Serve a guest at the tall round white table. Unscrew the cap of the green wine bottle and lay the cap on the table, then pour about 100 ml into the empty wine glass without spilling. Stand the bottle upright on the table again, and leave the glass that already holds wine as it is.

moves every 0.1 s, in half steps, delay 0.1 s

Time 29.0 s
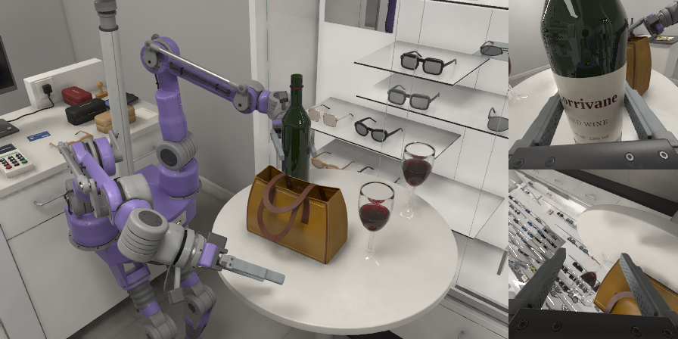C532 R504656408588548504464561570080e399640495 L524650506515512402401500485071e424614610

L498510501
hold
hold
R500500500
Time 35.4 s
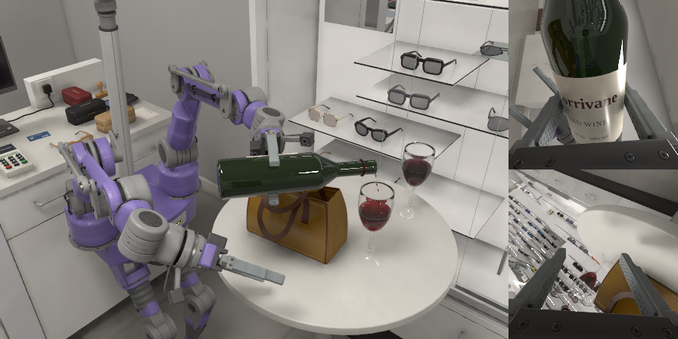C532 R504656408588548504464561570080e399640495 L506616426503497400503400503071e451625577

hold
L498510501501500491500
L498522501503500484500
L499512503502500482500
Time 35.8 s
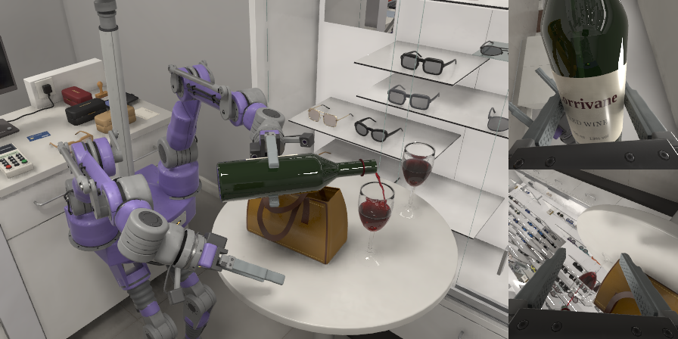C532 R504656408588548504464561570080e399640495 L506618426503498400497400502071e451625577

L501494502503500484500
L503478501503500478500
L505468502504500469500
L510460503505500466500
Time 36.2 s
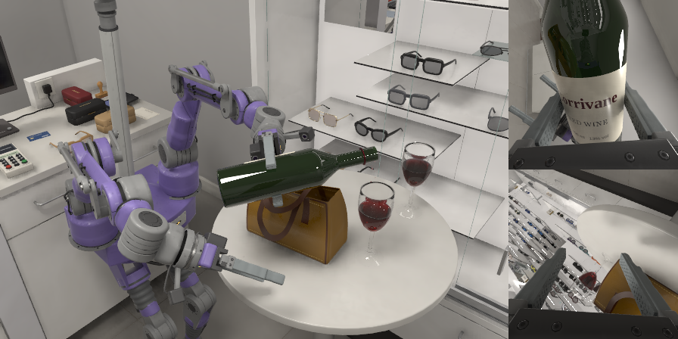C532 R504656408588548504464561570080e399640495 L506615427502500400480402499071e451626577

L513458506505500466500
L517460519505500465500
L522464539503500465500
L525474567502500470500
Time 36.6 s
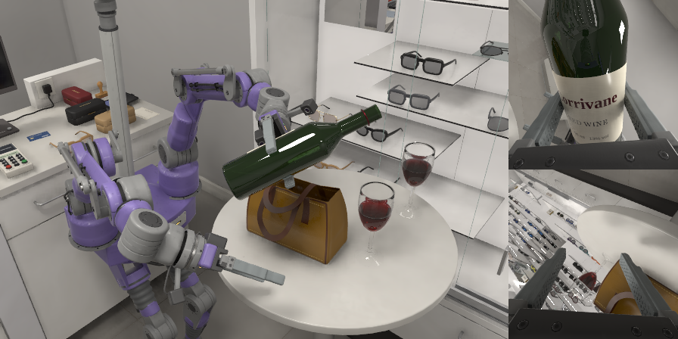C532 R504656408588548504464561570080e399640495 L510607431503504400455411495071e453626577

L529484591503500473500
L531490601504500475500
L533492601504500475500
L533492601504498475500
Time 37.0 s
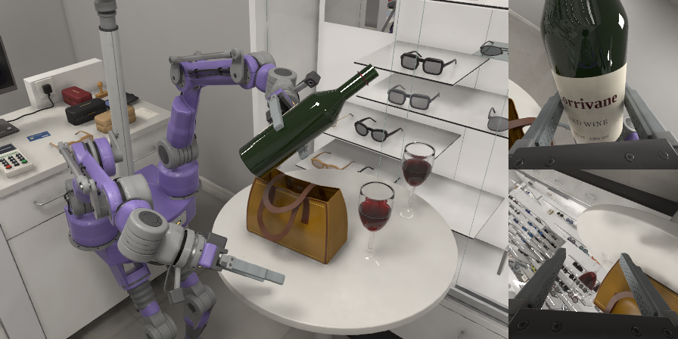C532 R504656408588548504464561570080e399640494 L517605451504506400438422493071e448620589

L533494601504498475500
L531494601504500475500
L531498601504500475500
L528512598505500471500
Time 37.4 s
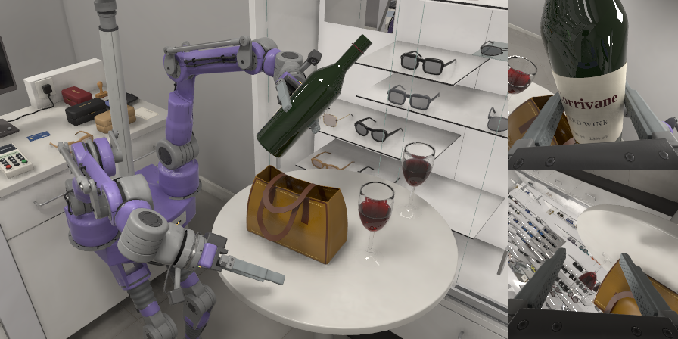C532 R504656408588548504464561570080e399640494 L523605473506509401424436490071e441616599

L521528592505500466500
L513546580505498466500
L505562568505498466500
L498578556505500466500
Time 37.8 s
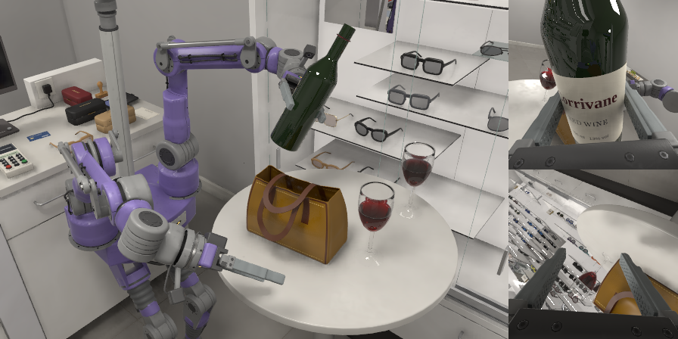C532 R504656408588548504464561570080e399640494 L526612489508511401412455488071e435615605

L495586546505500465500
L494590542505498465500
L491590541507498466500
L490588539508500468500
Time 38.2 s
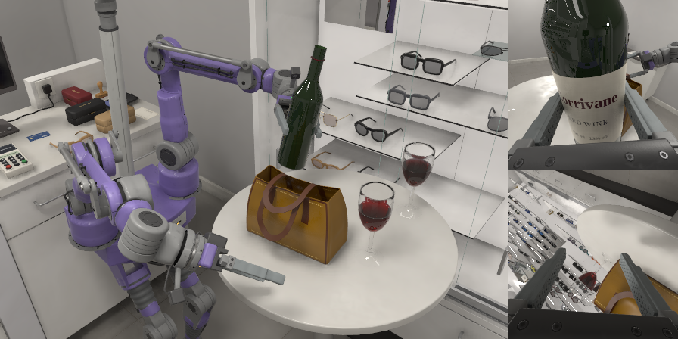C532 R504656408588548504464561570080e399640494 L525634501513511401402484485071e425614610

L492582537507500470500
L496564525504500480500
L498544511501500491500
L499530503
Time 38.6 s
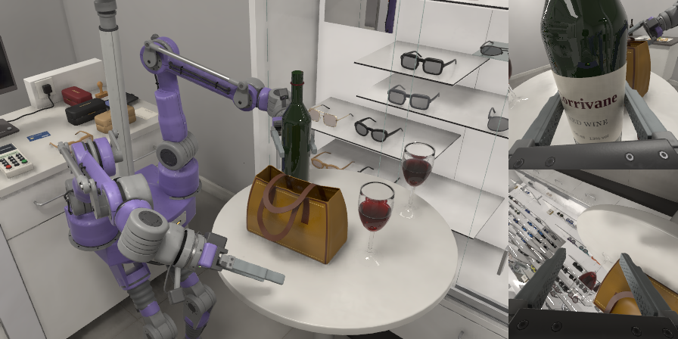C532 R504656408588548504464561570080e399640495 L524648506515512402401500485071e424614610

L498520501
L498510501
hold
hold
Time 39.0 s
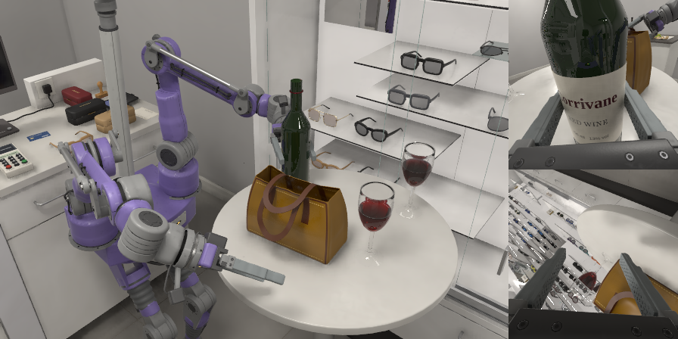C532 R504656408588548504464561570080e399640495 L524652506515512402401500485071e425614610

hold
hold
hold
hold
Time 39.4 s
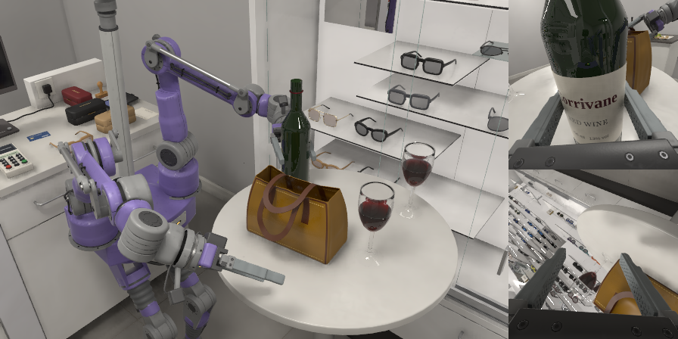C532 R504656408588548504464561570080e399640495 L524652506515512402401500485071e425614610

hold
hold
hold
hold
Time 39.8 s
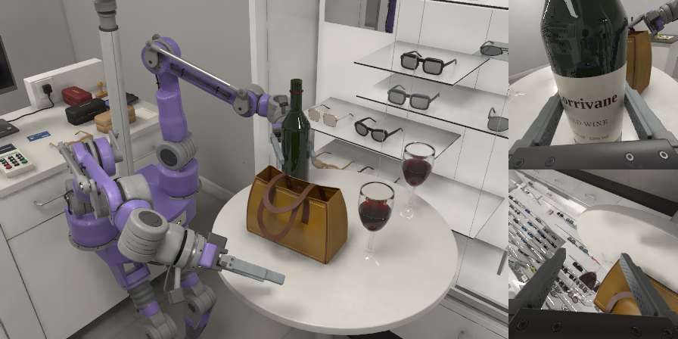C532 R504656408588548504464561570080e399640495 L524652506515512402401500485071e425614610

L500500500500500500514
hold
hold
hold
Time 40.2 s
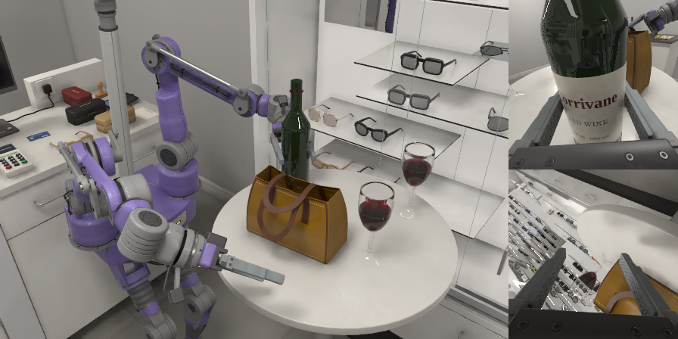C532 R504656408588548504464561570080e399640495 L524652506515512402401500485080e425614610

L499500504
L496498514
L496496525
L495496535
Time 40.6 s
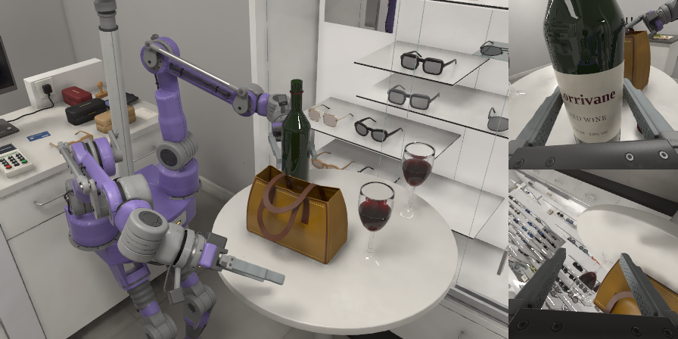C532 R504656408588548504464561570080e399640495 L523651509515512402401500485080e423614610

L495496540
L495494542
L494494544
L492494549
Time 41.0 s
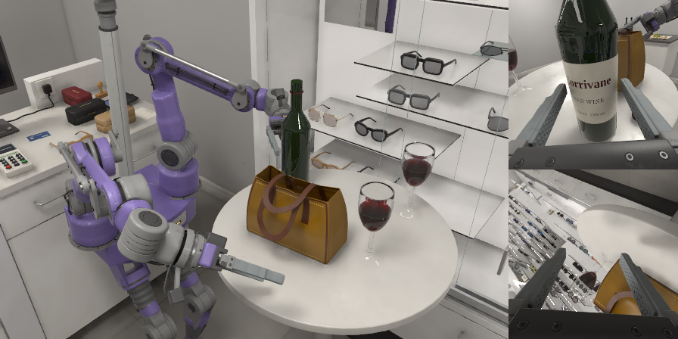C532 R504656408588548504464561570080e399640495 L522650517515512402401500485080e419615610

L491492558
L491492571
L491492571
L493492553
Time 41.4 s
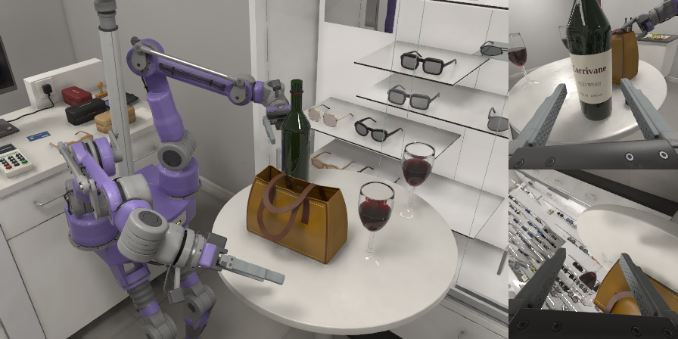C532 R504656408588548504464561570080e399640494 L520649531515512402401500485080e412615610

L495496529
L499498511
hold
hold
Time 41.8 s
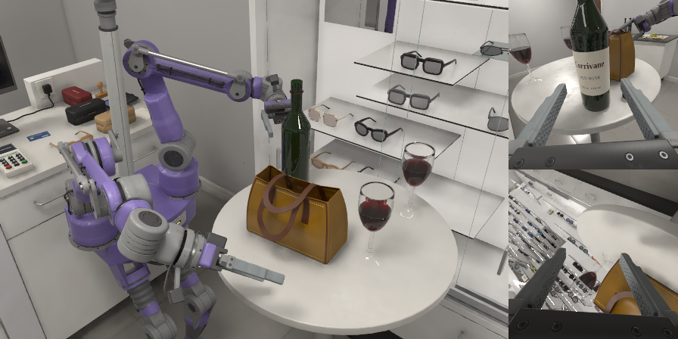C532 R504656408588548504464561570080e399640495 L519648536515512402401500485080e409616608

hold
hold
hold
L502502499
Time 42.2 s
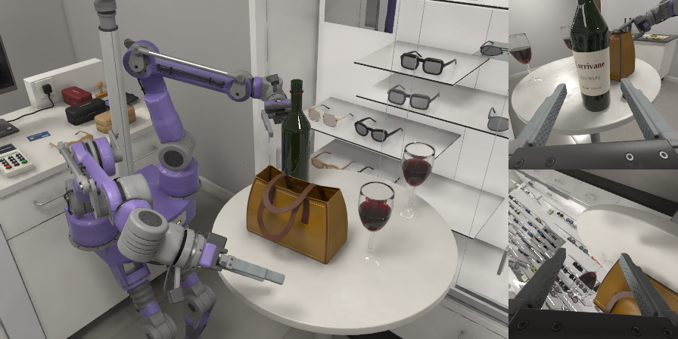C532 R504656408588548504464561570080e399640495 L519648536515512402401500485080e409616608

hold
hold
hold
hold
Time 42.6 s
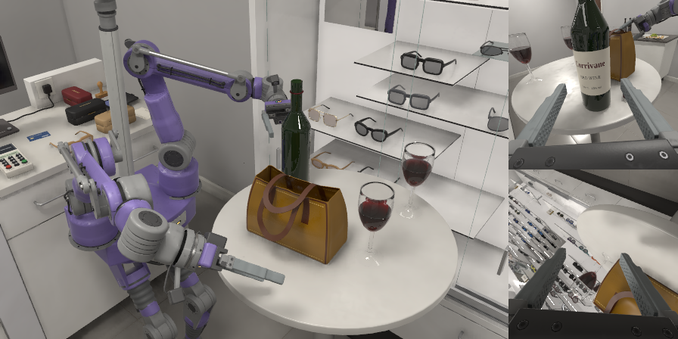C532 R504656408588548504464561570080e399640495 L519648536515512402401500485080e410616608

hold
hold
hold
hold
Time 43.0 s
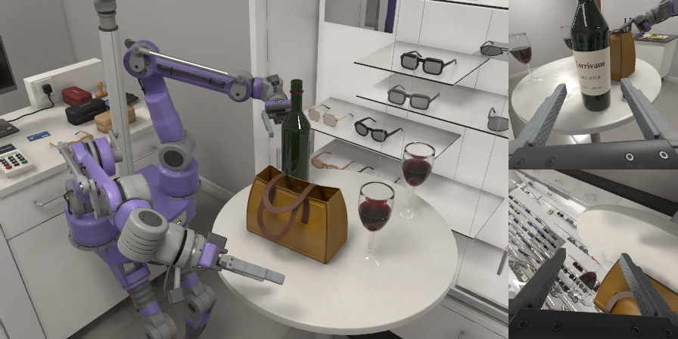C532 R504656408588548504464561570080e399640495 L519648536515512402401500485080e410616608

hold
hold
hold
hold
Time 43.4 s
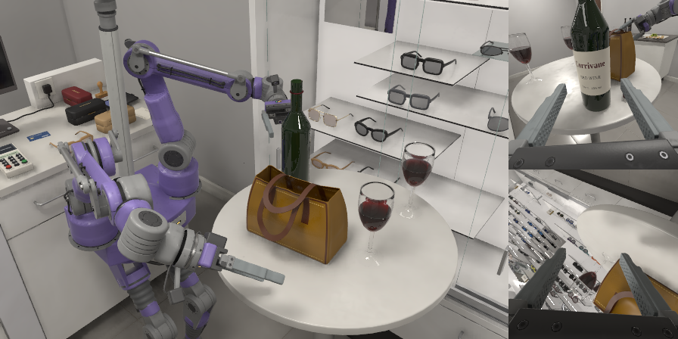C532 R504656408588548504464561570080e399640495 L519648536515512402401500485080e410616608

hold
hold
hold
hold
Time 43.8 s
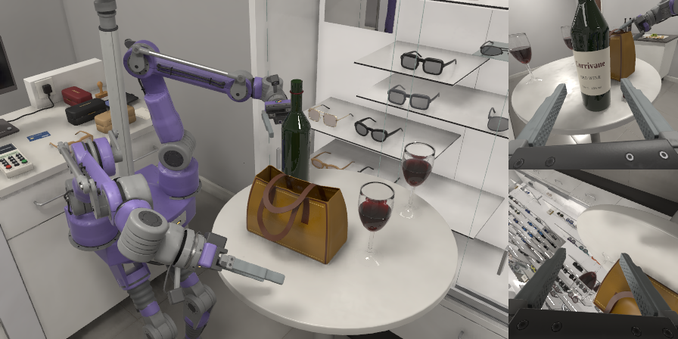C532 R504656408588548504464561570080e399640495 L519648536515512402401500485080e410616608

done
